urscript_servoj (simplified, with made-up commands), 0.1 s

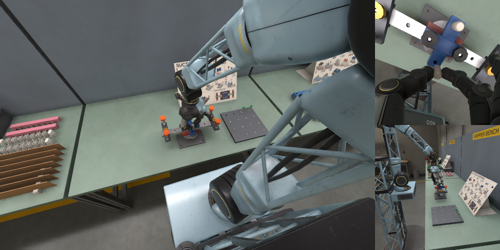R joints -13 -6 -3 142 -7 44 81, 404 34 177, 3 -7 -100, 39 -92 8, 9, tips 0 -17 175, 30 96 176, 0 15 177, -30 95 176. Torso joints 463. Base. Head -17 54. Camera 10 182 755, 56 -17 -81, -29 -96 0
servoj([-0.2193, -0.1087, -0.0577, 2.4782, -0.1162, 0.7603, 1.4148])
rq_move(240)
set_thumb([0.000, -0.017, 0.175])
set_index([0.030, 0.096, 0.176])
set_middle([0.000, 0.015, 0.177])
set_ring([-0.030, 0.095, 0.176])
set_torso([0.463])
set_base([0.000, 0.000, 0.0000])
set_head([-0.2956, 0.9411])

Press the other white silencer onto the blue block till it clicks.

servoj([-0.2180, -0.0972, -0.0598, 2.4911, -0.1113, 0.7318, 1.4083])
rq_move(255)
set_thumb([0.000, 0.004, 0.164])
set_middle([0.000, -0.018, 0.158])
set_ring([-0.030, 0.095, 0.177])
set_base([0.000, 0.000, 0.0001])
